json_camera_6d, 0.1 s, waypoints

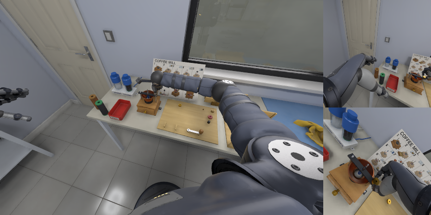R -44 -101 768, -1 66 75, -7 -75 66, 10, tips 14 29 124, 16 64 126, 7 45 70, -10 42 61, -22 41 56. L -470 -11 369, 53 2 85, 50 80 -33, 96, tips 15 12 123, 21 -106 124, 4 -106 125, -13 -107 122, -28 -104 102. Base. Head -24 49. Camera 672, 0 -66 -75
{"right": {"position": [-0.044, -0.101, 0.768], "rotation": [-0.998, 0.047, -0.051, -0.069, -0.752, 0.656], "gripper": 0.010, "thumb": [0.014, 0.029, 0.124], "index": [0.016, 0.064, 0.126], "middle": [0.007, 0.045, 0.070], "ring": [-0.010, 0.042, 0.061], "little": [-0.022, 0.041, 0.056]}, "left": {"position": [-0.470, -0.011, 0.369], "rotation": [0.689, -0.595, -0.414, 0.498, 0.804, -0.326], "gripper": 0.096, "thumb": [0.015, 0.012, 0.123], "index": [0.021, -0.106, 0.124], "middle": [0.004, -0.106, 0.125], "ring": [-0.013, -0.107, 0.122], "little": [-0.028, -0.104, 0.102]}, "base": [0.000, 0.000, 0.000], "head": [-0.418, 0.853]}

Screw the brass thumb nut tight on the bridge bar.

{"right": {"position": [-0.044, -0.102, 0.766], "rotation": [-0.997, 0.055, -0.050, -0.074, -0.750, 0.658], "gripper": 0.015, "thumb": [0.015, 0.024, 0.124], "index": [0.015, 0.069, 0.125], "middle": [0.007, 0.045, 0.070], "ring": [-0.010, 0.042, 0.061], "little": [-0.022, 0.041, 0.055]}, "left": {"position": [-0.470, -0.011, 0.369], "rotation": [0.690, -0.594, -0.414, 0.498, 0.804, -0.326], "gripper": 0.096, "thumb": [0.015, 0.012, 0.123], "index": [0.021, -0.106, 0.124], "middle": [0.004, -0.106, 0.125], "ring": [-0.013, -0.107, 0.122], "little": [-0.028, -0.104, 0.102]}, "base": [0.000, 0.000, -0.001], "head": [-0.404, 0.853]}
